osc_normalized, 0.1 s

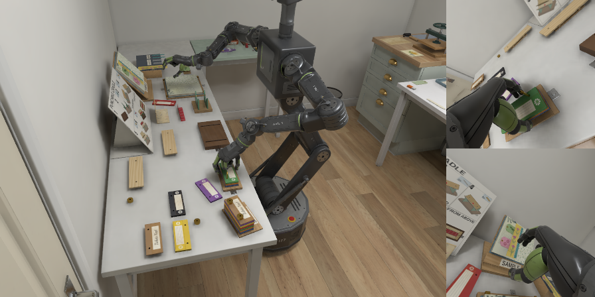R 523 -379 173, 64 -20 -74, 70 -23 67, 60, tips 15 10 124, 24 84 126, 7 84 125, -10 41 66, -21 39 60. L 383 368 41, 0 4 -100, -100 3 0, 60, tips 14 -9 125, 24 -84 125, 6 -84 125, -10 -39 65, -21 -39 59. Base. Camera 666 1383 927, -20 -78 -60, -97 25 1

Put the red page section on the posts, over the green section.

[0.007, 0.008, -0.008, 0.010, 0.040, 0.056, -0.24, 0.000, 0.000, 0.000, 0.000, 0.000, 0.000, 0.000, 0.000, 0.000, 0.000, 0.000, 0.000, 0.000, 0.000, 0.000, 0.001, 0.001, 0.050, 0.000, 0.000, 0.000, -0.26, 0.000, 0.000, 0.000, 0.000, 0.000, 0.000, 0.000, 0.000, 0.000, 0.000, 0.000, 0.000, 0.000, 0.000, 0.000, 0.000, 0.000, 0.000]
